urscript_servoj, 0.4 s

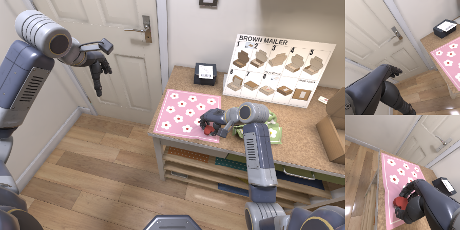R joints 26 20 -25 97 33 -86 -37, 494 -158 830, 1 1 -100, 74 67 1, 34, tips 16 24 124, 21 71 125, 4 77 126, -13 70 122, -27 72 109. L joints 46 75 -55 99 53 -97 34, 543 236 1060, 0 0 -100, -100 0 0, 96, tips 15 12 123, 21 -106 124, 4 -106 125, -13 -107 122, -28 -104 102. Torso joints 559. Base. Head 0 51. Camera 110 1 1414, 63 0 -78, 0 -100 0
servoj([0.4551, 0.3512, -0.4284, 1.6961, 0.5738, -1.4929, -0.6397]) # right
rq_move(163) # right
set_thumb([0.016, 0.024, 0.124]) # right
set_index([0.021, 0.071, 0.125]) # right
set_middle([0.004, 0.077, 0.126]) # right
set_ring([-0.013, 0.070, 0.122]) # right
set_little([-0.027, 0.072, 0.109]) # right
servoj([0.8109, 1.3027, -0.9560, 1.7226, 0.9215, -1.6873, 0.5898]) # left
rq_move(0) # left
set_thumb([0.015, 0.012, 0.123]) # left
set_index([0.021, -0.106, 0.124]) # left
set_middle([0.004, -0.106, 0.125]) # left
set_ring([-0.013, -0.107, 0.122]) # left
set_little([-0.028, -0.104, 0.102]) # left
set_torso([0.559])
set_base([0.000, 0.000, 0.0000])
set_head([-0.0009, 0.8914])

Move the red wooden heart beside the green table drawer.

servoj([0.4526, 0.4680, -0.3864, 1.8182, 0.5763, -1.6715, -0.4640]) # right
rq_move(166) # right
set_thumb([0.015, 0.025, 0.124]) # right
set_index([0.021, 0.072, 0.125]) # right
set_middle([0.004, 0.075, 0.125]) # right
set_ring([-0.012, 0.069, 0.122]) # right
servoj([0.8110, 1.3029, -0.9558, 1.7234, 0.9216, -1.6878, 0.5903]) # left
set_base([0.000, 0.000, -0.0002])
set_head([-0.0006, 0.8885])
